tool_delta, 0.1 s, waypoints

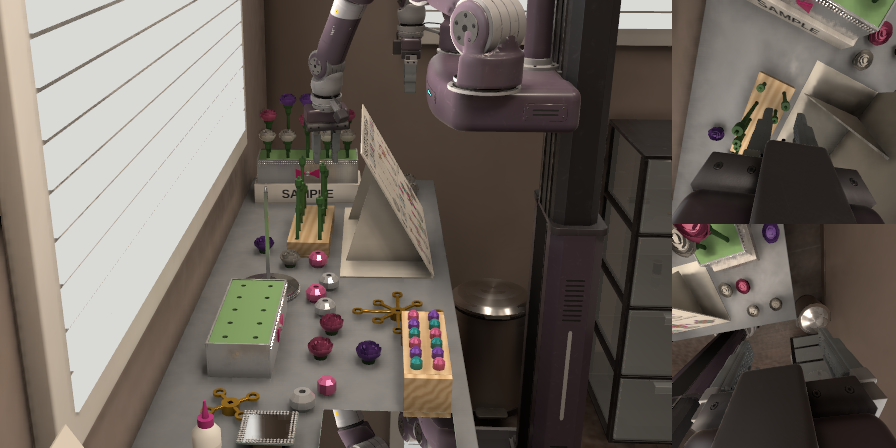R 191 469 2272, 0 100 0, 6 0 100, 94. L -25 574 1964, -2 99 13, 98 -1 21, 32. Base. Camera 741, 0 35 94, 100 0 0

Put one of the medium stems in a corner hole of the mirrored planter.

R501499500500500500500 L499499502500500500500 B500500500
